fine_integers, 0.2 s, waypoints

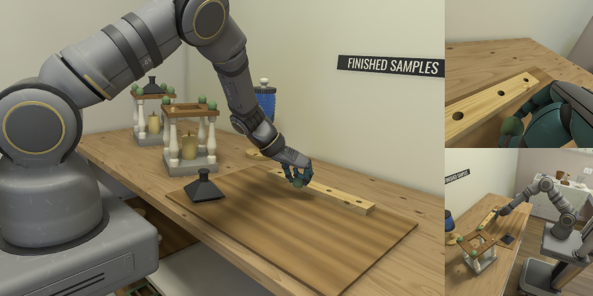R 609 -33 877, 40 15 -90, 34 -94 0, 12, tips 13 22 104, 13 56 105, 6 37 56. Base. Camera -38 -480 1199, 63 72 -30, 76 -65 2
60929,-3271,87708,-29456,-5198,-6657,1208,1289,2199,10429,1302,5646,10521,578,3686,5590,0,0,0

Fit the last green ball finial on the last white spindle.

60916,-3253,88518,-29459,-5204,-6643,0,1375,3167,10218,1440,4736,10253,578,3689,5425,-4,7,-3
